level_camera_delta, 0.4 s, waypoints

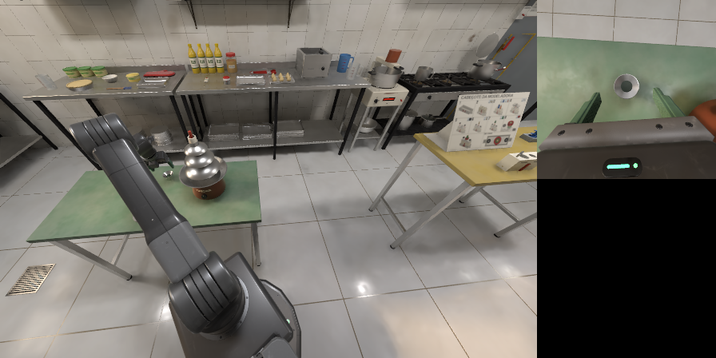R -576 663 718, -9 93 35, 97 0 26, 88. Base. Camera 1484, 0 72 69, 100 0 0

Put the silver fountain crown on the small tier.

R497529507 B500500500
